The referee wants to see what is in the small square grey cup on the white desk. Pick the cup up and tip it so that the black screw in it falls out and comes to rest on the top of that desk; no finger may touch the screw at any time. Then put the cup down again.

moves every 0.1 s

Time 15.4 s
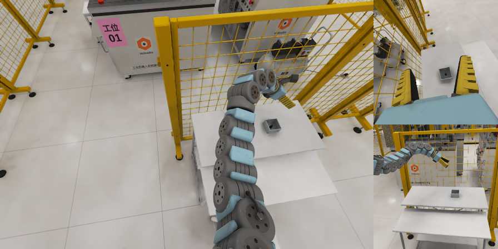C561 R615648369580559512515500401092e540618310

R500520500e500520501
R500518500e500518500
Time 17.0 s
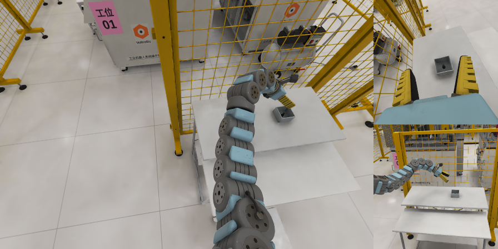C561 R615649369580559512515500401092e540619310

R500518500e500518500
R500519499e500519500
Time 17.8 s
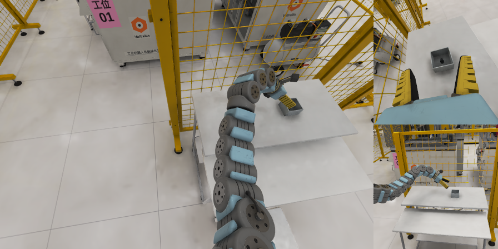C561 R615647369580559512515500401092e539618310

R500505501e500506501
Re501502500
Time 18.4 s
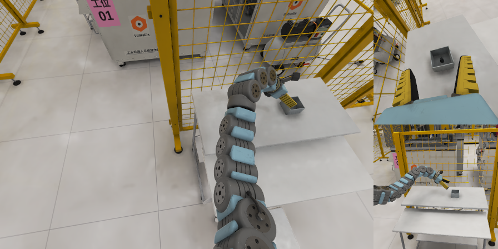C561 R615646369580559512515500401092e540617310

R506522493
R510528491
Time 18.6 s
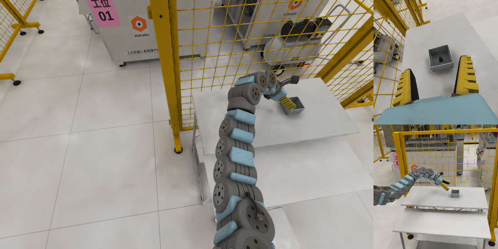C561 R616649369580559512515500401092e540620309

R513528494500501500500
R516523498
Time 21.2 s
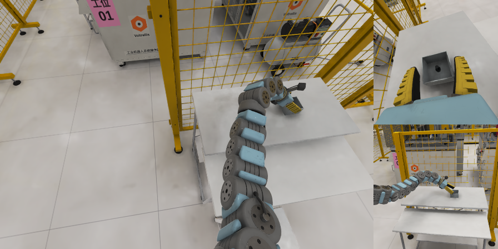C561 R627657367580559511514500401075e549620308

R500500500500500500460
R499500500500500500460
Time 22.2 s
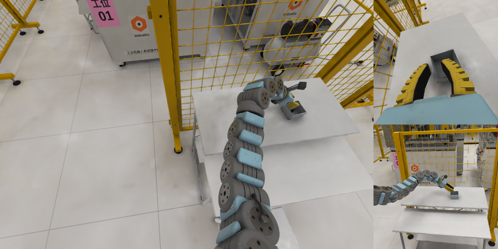C561 R625654365580559513516500401038e546622307

R490501486500497500540
R492500490500498499534
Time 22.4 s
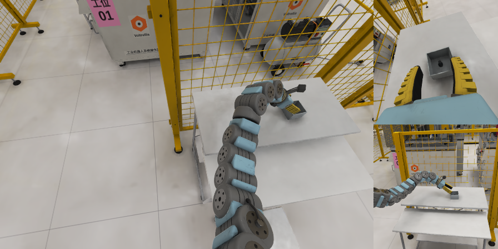C561 R623654362579559515518500402074e543625304

R497501495
R499501498
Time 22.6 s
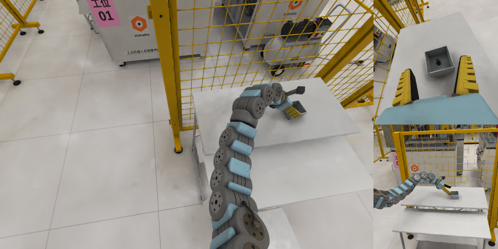C561 R622655361580559515519500402092e541627303

R501499500500500500500
hold
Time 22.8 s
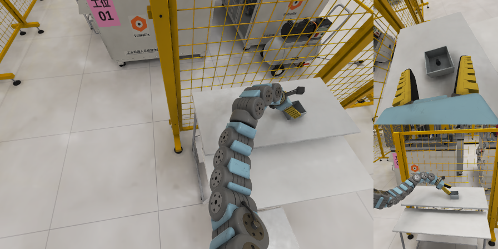C561 R622655361580559515519500402092e541627303

hold
R502512498500499500500
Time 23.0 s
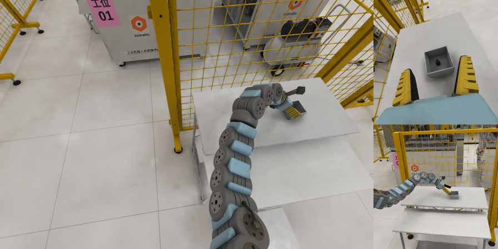C561 R622655361580559515519500402092e541627303

R505523496
R509522496
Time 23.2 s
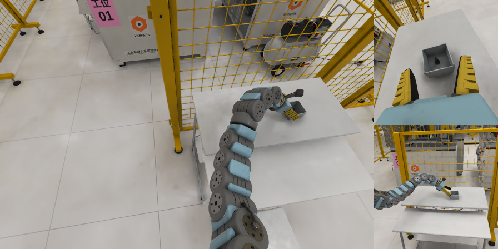C561 R623660360579559516520500402092e542630302

R511514501
R509507503
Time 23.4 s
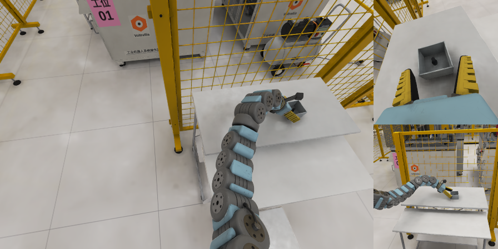C561 R626663360580559515519500402092e544631301

R504504502
R501503500
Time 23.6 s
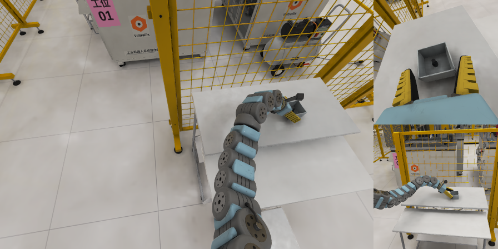C561 R627664360579559516520499402092e545631301

hold
R500500500500499500460
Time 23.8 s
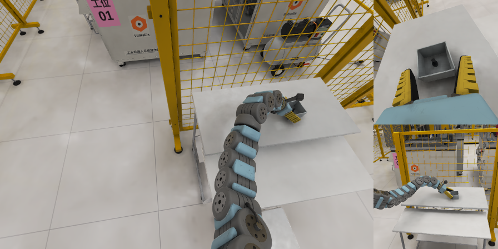C561 R627665360579559516520500402092e546631301

R500499500500500500460
R500500500500500500460
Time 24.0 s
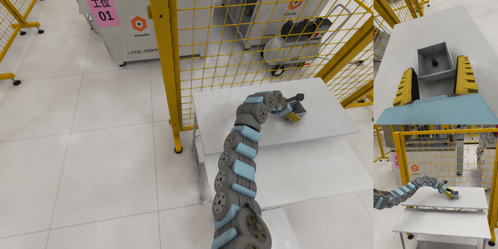C561 R627664360579559516520500402078e546631301

R500500501500500500460
R500499500500500500490
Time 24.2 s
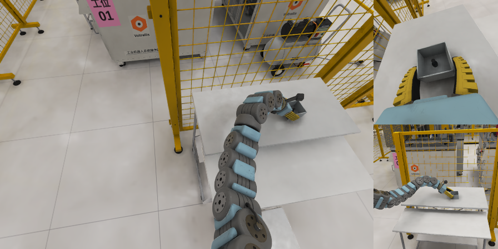C561 R627665360579559516520500402072e546631301

R500493500500500500490
R500488500500500500490
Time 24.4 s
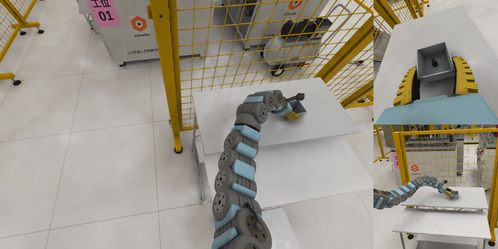C561 R627664360579559516520500402072e545631301

R500484500
R500484500
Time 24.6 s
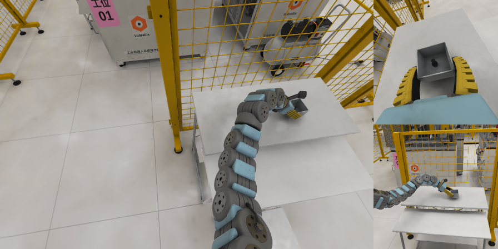C561 R627661360579559516520500402072e545629302

R500491500
hold
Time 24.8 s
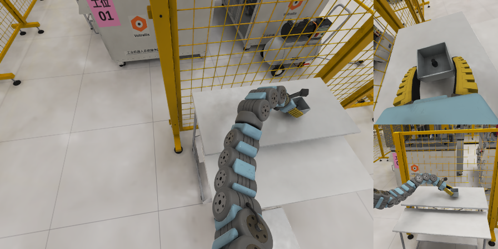C561 R627657360579559516520500402072e545628302

hold
R500500500
hold
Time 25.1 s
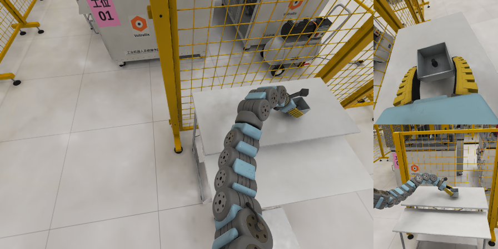C561 R627657360579559516520500402072e545628302

R495498502496497499500
R490496505491493498500
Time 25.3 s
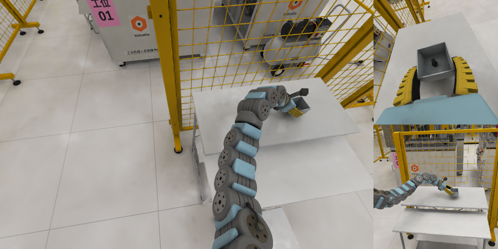C561 R626657361579559516522497403072e544628302

R484494508487491497500
R480492509485489497500
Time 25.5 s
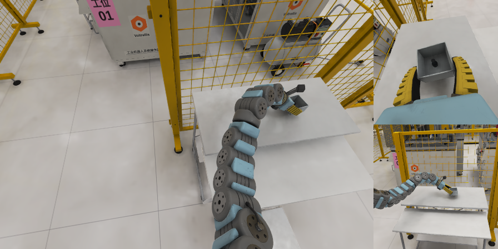C561 R623656362580558516529487405072e542626303

R478492509485489497500
R479493509485489497500
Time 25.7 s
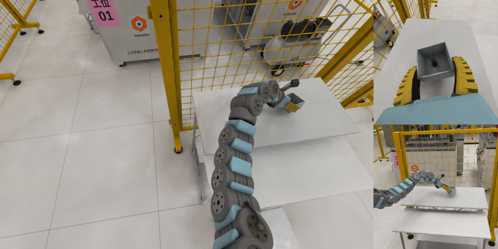C561 R619654364579559516535478409072e539625304

R482493509485489497500
R486494507483488497500e497487502
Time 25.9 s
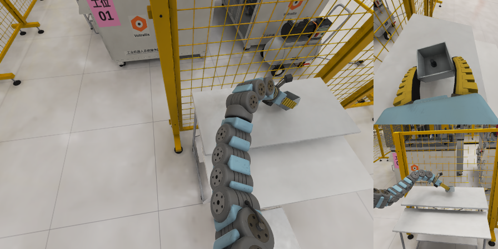C561 R614652366579559516543464417072e537623305

R492496504476482495500e505484497
R498499502467475493500
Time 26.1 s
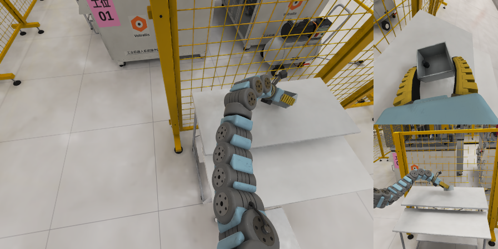C561 R611652367580558516551449431072e538620304

R501499500463472492500e512486494
R501499499462472493500e506493497
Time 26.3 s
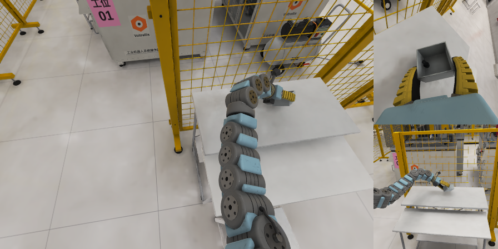C561 R612652368580558516558433453072e540616303

R500501499462472493500e503497497
R500501500462471492500e500502500
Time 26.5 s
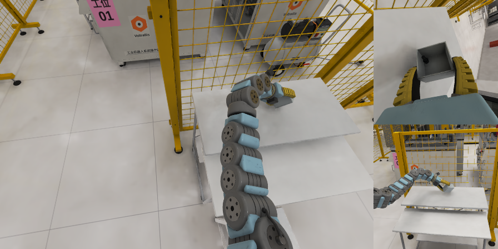C561 R612652367579559516561422487072e541616303

R500500500461471492500e501499500
R499500500461472492500e500499501
